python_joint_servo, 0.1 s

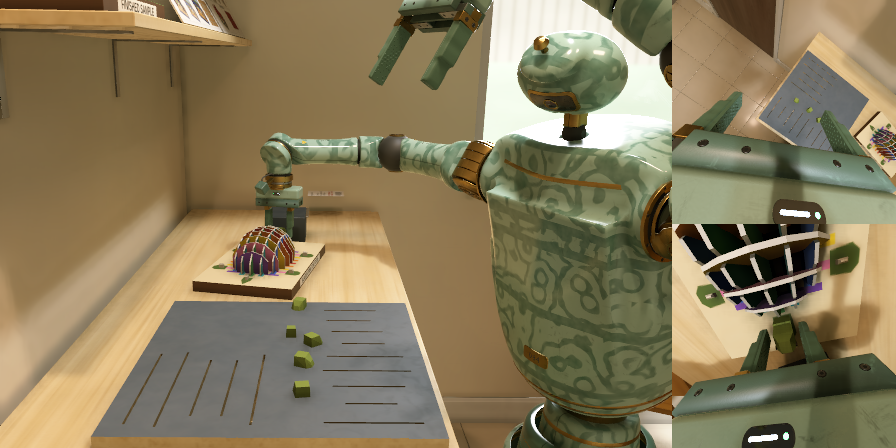R joints 136 93 -121 71 -126 109 -110, 388 -685 58, 0 0 -100, 80 -59 0, 41. L joints 154 22 -87 80 150 -129 106, 522 107 473, 53 0 -85, 0 -100 0, 110. Torso joints 199. Base. Camera 916 751 490, -42 -87 -26, -90 43 2
right.servo_j([2.381, 1.615, -2.118, 1.237, -2.200, 1.902, -1.917])
right.gripper.move(0.041)
left.servo_j([2.691, 0.390, -1.510, 1.395, 2.622, -2.246, 1.846])
left.gripper.move(0.110)
torso.move(0.199)
base.move(0.000, 0.000, 0.000)

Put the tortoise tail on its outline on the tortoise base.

right.servo_j([2.392, 1.616, -2.065, 1.242, -2.266, 1.989, -1.959])
